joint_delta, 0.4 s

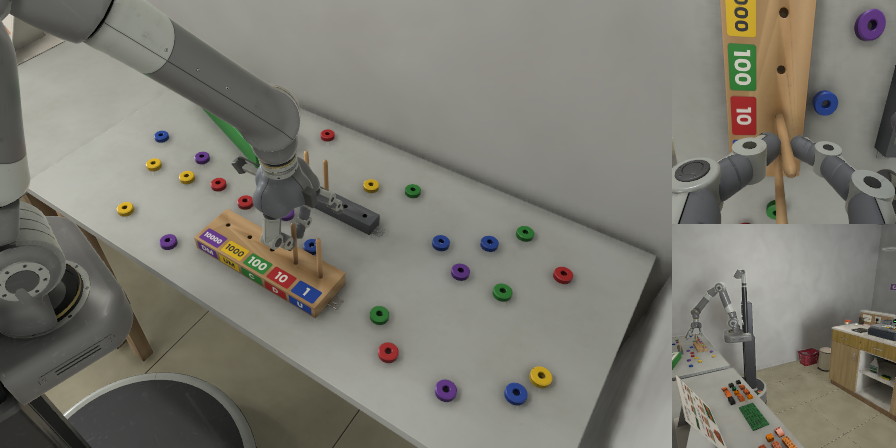R joints 5 10 -13 128 -4 45 -49, 463 -107 115, 8 2 -100, 96 25 8, 6, tips 0 -15 176, 30 100 175, 0 15 178, -30 100 175. Torso joints 695. Base. Camera 94 -692 880, 43 53 -73, 77 -64 -2

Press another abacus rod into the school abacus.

R491479497479459559509518t500490500i500510494m500508500r500510493
